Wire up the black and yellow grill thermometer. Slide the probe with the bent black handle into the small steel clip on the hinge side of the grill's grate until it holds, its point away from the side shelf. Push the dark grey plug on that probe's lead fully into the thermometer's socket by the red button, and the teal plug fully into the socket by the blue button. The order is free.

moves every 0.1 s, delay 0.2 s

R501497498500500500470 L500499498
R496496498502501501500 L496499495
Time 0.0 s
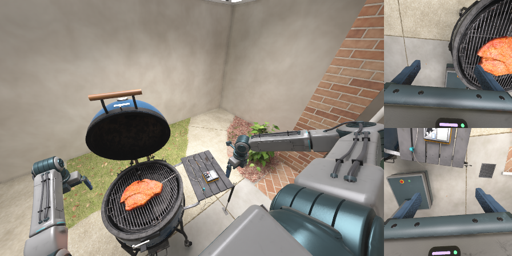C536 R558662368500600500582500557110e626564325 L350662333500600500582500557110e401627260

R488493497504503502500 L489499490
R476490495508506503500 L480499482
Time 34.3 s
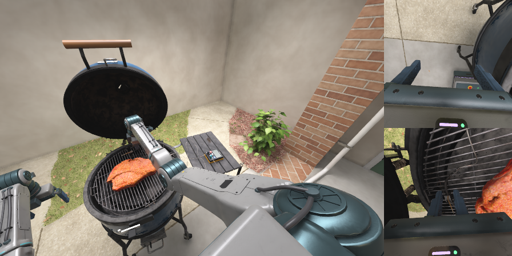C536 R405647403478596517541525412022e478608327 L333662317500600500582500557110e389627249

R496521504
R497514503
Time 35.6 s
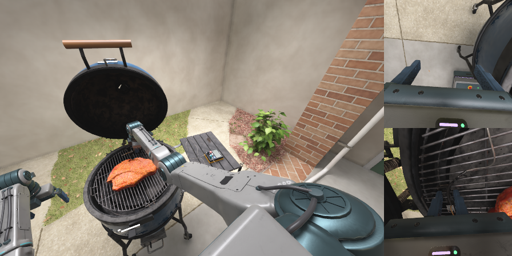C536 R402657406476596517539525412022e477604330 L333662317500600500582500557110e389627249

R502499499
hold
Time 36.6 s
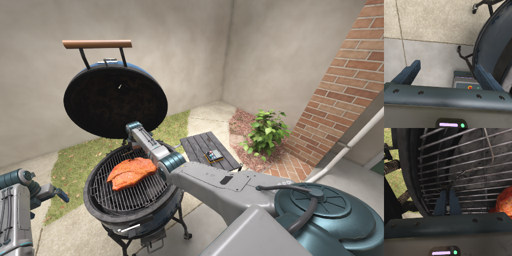C536 R402658406477596517538525411006e477603330 L333662317500600500582500557110e389627249

hold
hold
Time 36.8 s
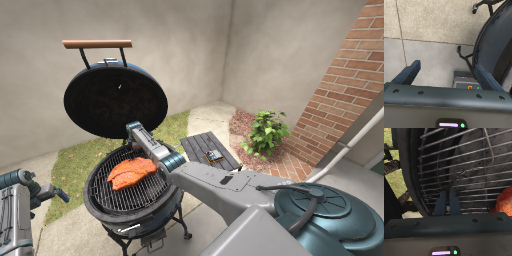C536 R402658406477596517538525411006e477603330 L333662317500600500582500557110e389627249

hold
R502499499501500500514
hold
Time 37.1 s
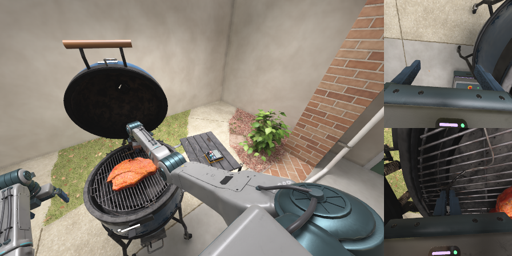C536 R403658406477596517538525411006e477603330 L333662317500600500582500557110e389627249

hold
R502498499500500500500
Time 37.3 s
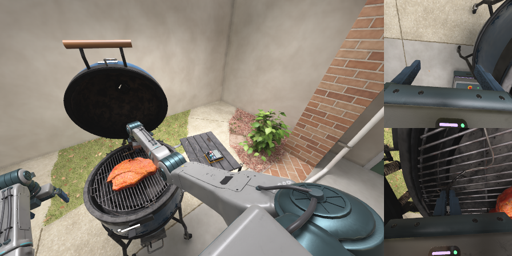C536 R403658406477596518538525411007e478604330 L333662317500600500582500557110e389627249

hold
hold
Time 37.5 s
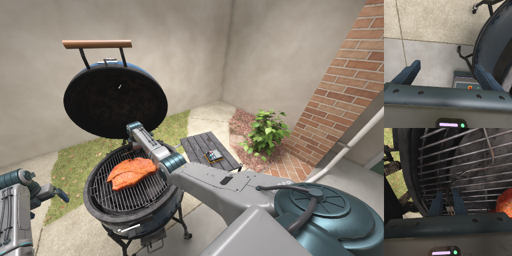C536 R403658406477596518538526411020e477604330 L333662317500600500582500557110e389627249

R503493498
R505483496
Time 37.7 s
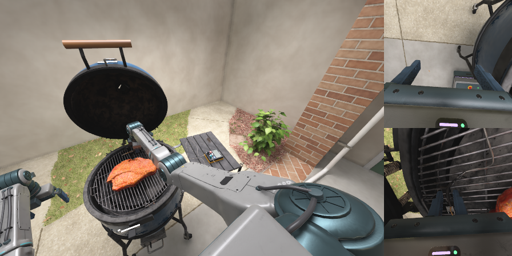C536 R403658406477596518538525411020e477604330 L333662317500600500582500557110e389627249

R509472493500500500540
R512463490
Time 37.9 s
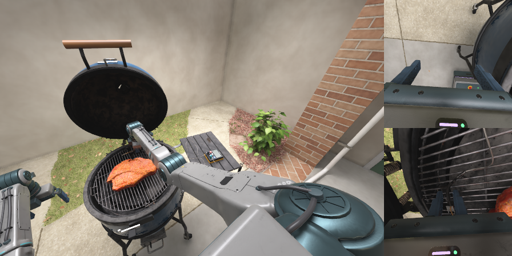C536 R403656406477596518538525411020e478605329 L333662317500600500582500557110e389627249

R517458486
R521455481
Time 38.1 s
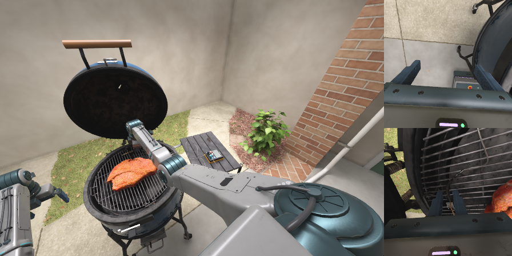C536 R404652405477596518538525411020e478606329 L333662317500600500582500557110e389627249

R523458480
R521464481
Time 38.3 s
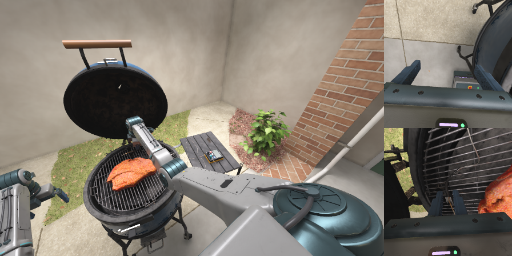C536 R407644402477596518538526411041e479611326 L333662317500600500582500557110e389627249

R516475486
R509485491
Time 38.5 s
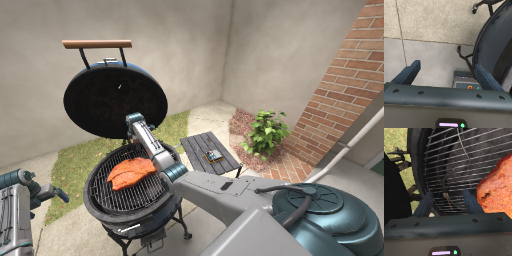C536 R411638399477596518538526411060e480614324 L333662317500600500582500557110e389627249

hold
hold
